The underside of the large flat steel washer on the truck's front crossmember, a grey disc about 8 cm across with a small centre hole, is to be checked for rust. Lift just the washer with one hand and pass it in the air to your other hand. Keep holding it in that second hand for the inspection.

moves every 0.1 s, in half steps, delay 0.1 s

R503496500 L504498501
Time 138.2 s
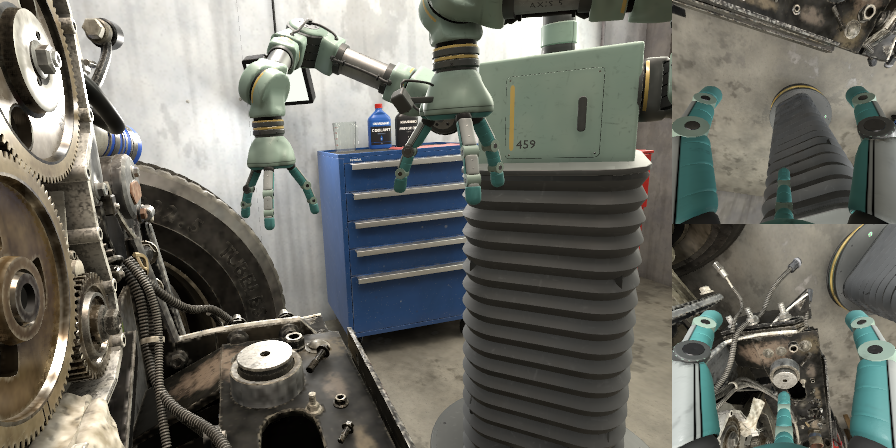C513 R469539455500600500586500448142t500418647i571541647m429541647e486450517 L541521397500600500414500551142t500582647i571459647m429459647e607469372

Re494510497
Re490522505
R503498503e486534512
R506500500494500500500t500508500i493496500m507496500
R510508495484500499500t500512500i490494500m510494500 L501496501
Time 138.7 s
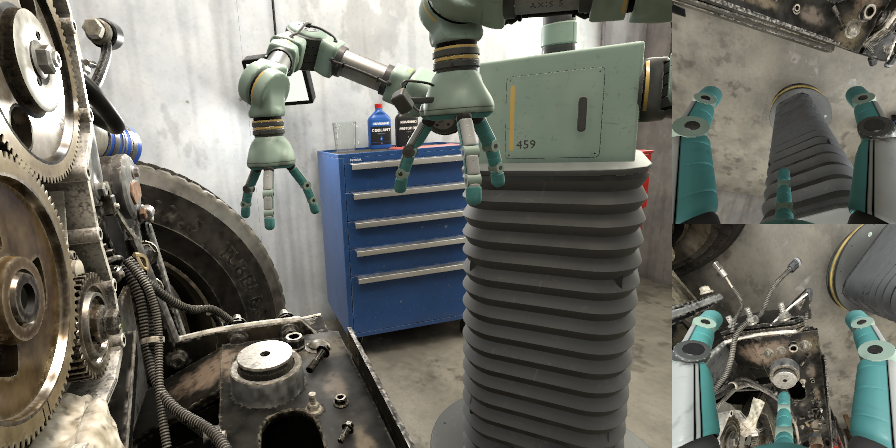C513 R469539455500600500586500448142t500418647i571541647m429541647e485452518 L541522397500600500414500551142t500582647i571459647m429459647e607469372

R515514490473500497500t500511500i490494500m510494500
R519522485462500497500t500509499i491495499m509495499
R522528482455500496500t500506500i491495500m509495500
R525530479450500495500t500505500i491495500m509495500
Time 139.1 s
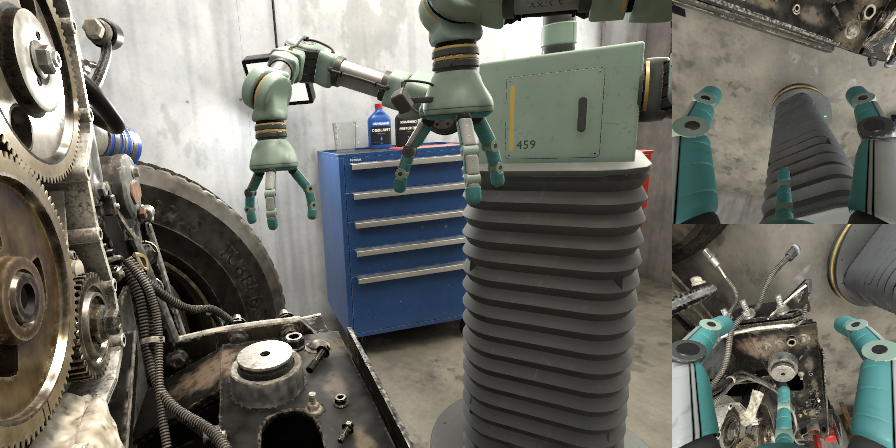C513 R470541453501599490586493449121t500431647i559534647m441534647e483459525 L541521397500600500414500551142t500582647i571459647m429459647e607469372

R526534475449500493500t500505500i496498500m504498500
R527538468452500493500t500507500i496498500m504498500e502630562
R528540461456500494500t500499500i496498500m504498500e504614545
R527540454469500498500t500511501i480488499m520488499e500642514
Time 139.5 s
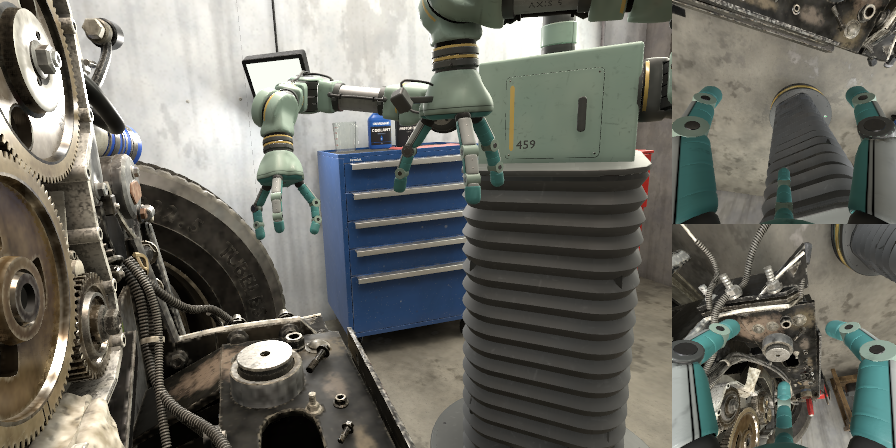C513 R473546449504593464585478452104t500438647i552530647m448530647e483479539 L541521397500600500414500551142t500582647i571459647m429459647e607469372

R521538448482500499500t500502500i499499500m501499500e497668486
R518538446t500505500i497498500m503498500e494676462
R512538443t500498499i509505500m491505500e494644445
R505536436507500501500e490622417
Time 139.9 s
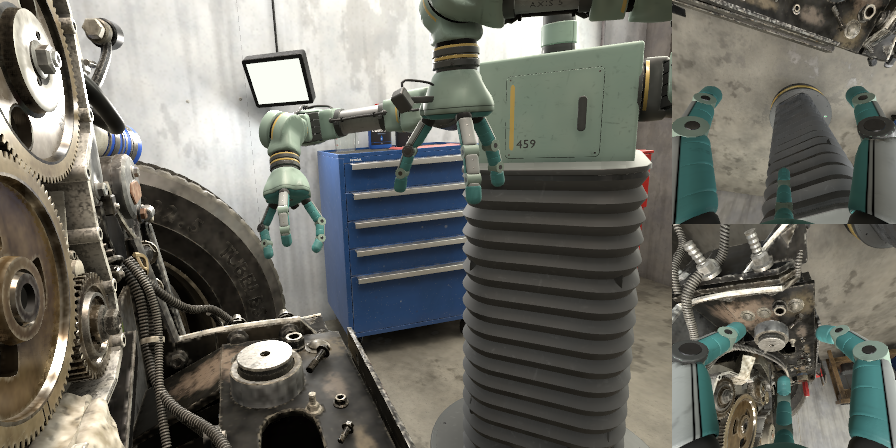C513 R477553441506587452585470456089t500443647i544525647m456525647e483501540 L541521397500600500414500551142t500582647i571459647m429459647e607469372

R496530428517500502500e485604384
R489526421528500505500
R483524413538500506500
R480522407546500507500
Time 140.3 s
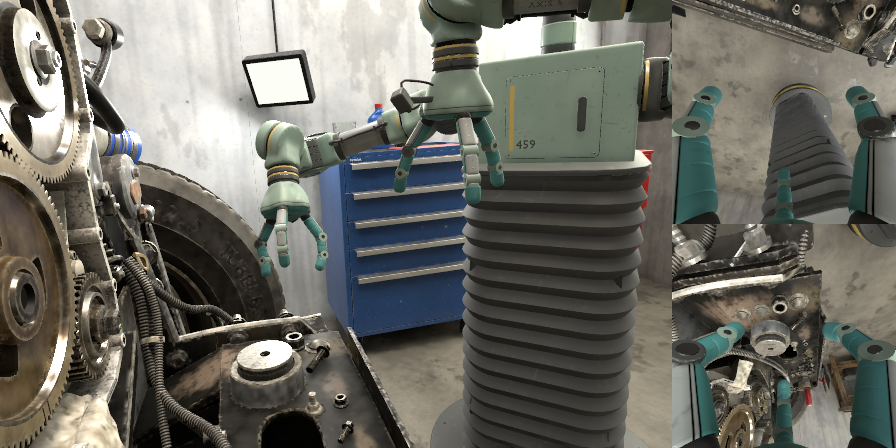C513 R476559430505591459585475454098t500442647i549528647m451528647e480520519 L541521397500600500414500551142t500582647i571459647m429459647e607469372

R475522400551500507500
R477522396551500507500
R478526392546500507500e505456305
R482532390540500507500e518448317
